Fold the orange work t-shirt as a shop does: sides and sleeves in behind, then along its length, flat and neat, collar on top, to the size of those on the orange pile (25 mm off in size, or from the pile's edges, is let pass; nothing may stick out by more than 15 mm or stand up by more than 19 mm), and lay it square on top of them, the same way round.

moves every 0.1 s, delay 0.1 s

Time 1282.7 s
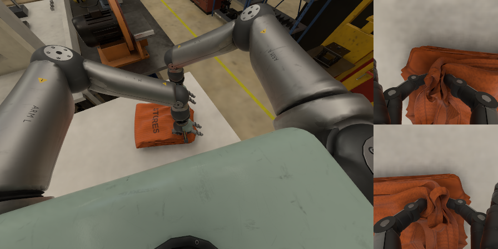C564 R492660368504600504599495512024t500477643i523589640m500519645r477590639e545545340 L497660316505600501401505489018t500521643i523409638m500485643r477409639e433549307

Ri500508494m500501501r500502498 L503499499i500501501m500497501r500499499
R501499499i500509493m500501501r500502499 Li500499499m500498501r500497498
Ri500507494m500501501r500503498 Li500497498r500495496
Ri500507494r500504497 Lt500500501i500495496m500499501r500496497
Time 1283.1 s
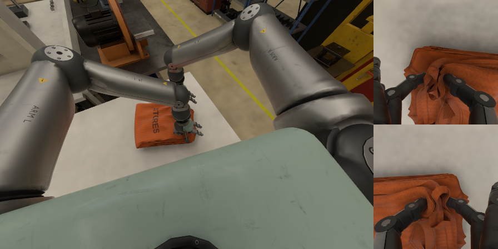C564 R493660368505600504599495512025t500477644i523592638m500520646r477593637e545545340 L498660316505600500401505489021t500521644i523411640m500482645r477410639e433549307

Ri500507494r500504497 Li500493495m500499501r500496497
Rt500500501i500507494 Li500494496r500497497
Rr500503498 Li500495496r500496497
Ri500506495r500503498 L500499499
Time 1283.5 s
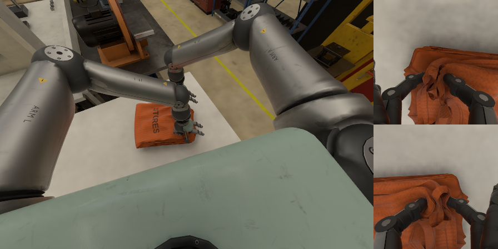C564 R493660368505600504599495512026t500477644i523594636m500521646r477598633e545545340 L498660316505600501401505489023t500521645i523404635m500481646r477405635e433549307

Rt500501500i500506495 Li500497498r500497498
R501499499r500502498 L501499499
Rr500501499 L501499499r500499499
Lr500498498
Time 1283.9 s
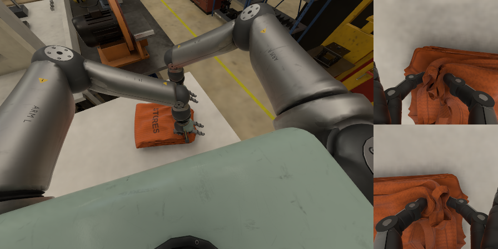C564 R493660368505600504599495512026t500477645i523598633m500521646r477600631e545545340 L499660316505600501401505489023t500521645i523403634m500481646r477401632e433549307

Li500497497
Lr500499499
hold
hold
R502499499t500499500i500504497m500501500 L501499499t500501500i500497498m500499500
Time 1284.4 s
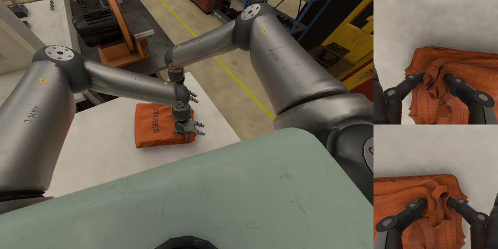C564 R493660368505600504599495512026t500477645i523599633m500521646r477600631e546545340 L499660316505600501401505489023t500521645i523402634m500481646r477399631e433549307

R503499499t500493500m500507500r500501499 L503500500t500507500m500493500r500499499
R504499499t500487500m500514500r500502498 L504500500t500514500i500496496m500486500r500498498
R503499499t500485500m500514500 L503499499t500515500i500496497m500485500
R503499499t500489500m500510500 L502499499
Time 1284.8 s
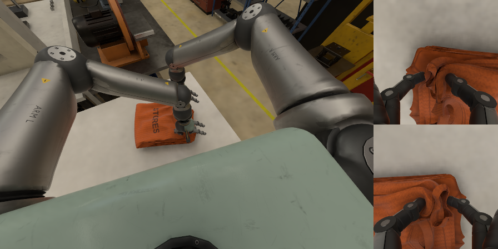C564 R494660368505600504599495512037t500472645i523602630m500527647r477601630e547544340 L500660316505600501401505489034t500527645i523400632m500475647r477399630e434549308

R503499499 L502499499
R503499499 L503499499
R503498499 L503499499
R503498499 L503499499
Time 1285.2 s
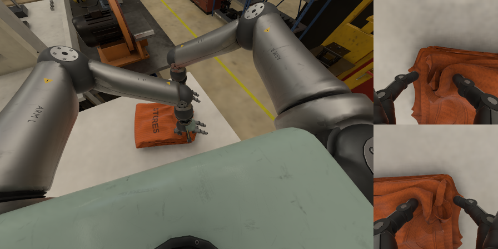C564 R496660368505600504599495512057t500462645i523602629m500536647r477602629e548544340 L501660316505600501401505489055t500537645i523398629m500465646r477398629e436550308

R503499500 L503499499
L502499499
R501499499 L502499499
R501499498
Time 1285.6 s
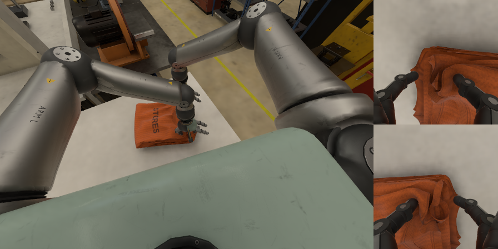C564 R497659369505600504599495512057t500462645i523602629m500537647r477602629e549544341 L502660317505600501401505489055t500537645i523398629m500464646r477398629e437550308

hold
hold
hold
hold
R498498500503501495500 L499498498501500495500
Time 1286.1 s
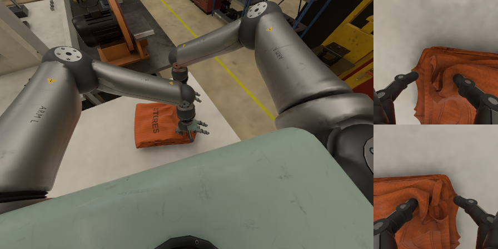C564 R497659369505600504599495512057t500462645i523602629m500537647r477602629e549544341 L503660317505600501401505489055t500537645i523398629m500464646r477398629e437550308

R498496502505501491500 L498496497501500490500
R496495501504501488500 L496495497502500487500
R496495499503501486500 L496495498502500486500
R496496497502501485500 L497495499502500486500
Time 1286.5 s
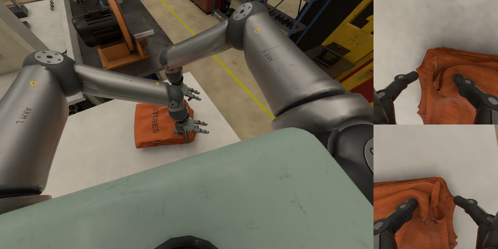C564 R496658370518598509598481510057t500461645i523602629m500537647r477602629e540543339 L502659316519598502403520489055t500537645i523398629m500464646r477398629e427551306

R497496498502501486500 L497495499502500486500e462507488
R497495498502501487500 L497496498501500487500e465507487
R498496498502501489500 L497496499501500489500
R499497498501500494500 L499497499501500493500
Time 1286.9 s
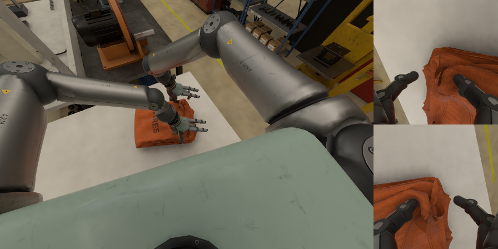C564 R496656370539591511591460507057t500461645i523602629m500537647r477602629e520547333 L502656316540592505409540490055t500537645i523398629m500464646r477398629e409555300

R501499498
hold
hold
hold
